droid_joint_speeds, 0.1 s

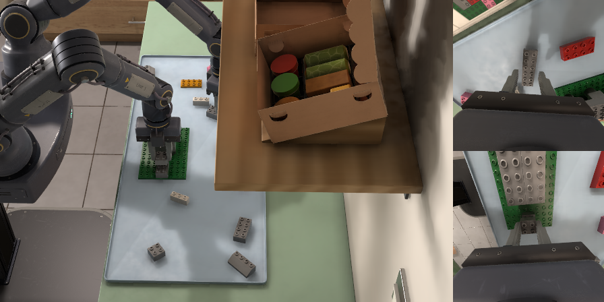R joints -12 49 8 105 -42 40 -37, 434 -64 66, 0 0 -100, 100 1 0, 30. L joints -4 61 1 70 -26 54 -6, 594 143 58, 0 0 -100, -46 -89 0, 42. Torso joints 531. Base. Camera 646 -1363 1449, -2 69 -72, 100 2 -1

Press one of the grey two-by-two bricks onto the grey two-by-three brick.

[-0.01, 0.04, -0.02, 0.00, -0.02, -0.04, 0.02, 1.00, 0.00, 0.00, 0.00, 0.00, 0.00, 0.00, 0.00, 0.61, 0.000, 0.000, 0.000, 0.00]
